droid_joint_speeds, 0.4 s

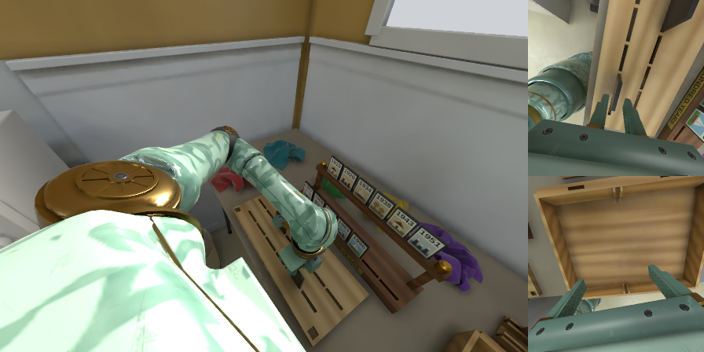R joints 101 80 -107 127 -126 96 18, 352 -355 981, 1 0 -100, 1 -100 0, 110. L joints 71 46 -98 131 91 -99 22, 303 167 879, -1 0 -100, 99 -11 -1, 26. Torso joints 364. Base. Camera 108 66 1406, 45 58 -68, 79 -61 0

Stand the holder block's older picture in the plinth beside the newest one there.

[0.00, 0.00, 0.00, 0.00, 0.00, 0.00, 0.00, 0.00, -0.04, -0.01, -0.01, -0.03, -0.05, 0.03, -0.02, 0.77, 0.000, 0.000, 0.000, 0.000]
